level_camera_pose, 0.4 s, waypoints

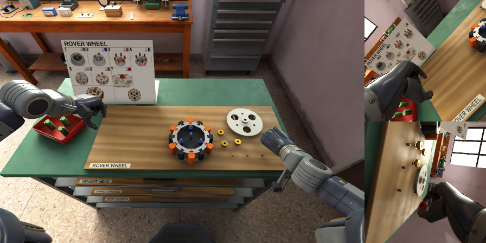R 360 557 347, 57 60 57, -70 -1 71, 13, tips 16 27 125, 15 67 125, 6 44 65, -10 42 58, -22 41 52. L -294 465 368, 0 100 0, -26 0 -96, 23, tips 15 -20 125, 15 -73 126, 7 -44 74, -10 -40 66, -21 -39 60. Base. Head 0 52. Camera 639, 0 79 61, 100 0 0
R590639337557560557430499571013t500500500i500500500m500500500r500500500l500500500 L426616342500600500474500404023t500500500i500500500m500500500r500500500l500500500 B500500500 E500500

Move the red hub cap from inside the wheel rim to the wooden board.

R590648337557560557430500571000t500507499i500494499 L426616342500600500473500404023m500501500l501500500 E505498
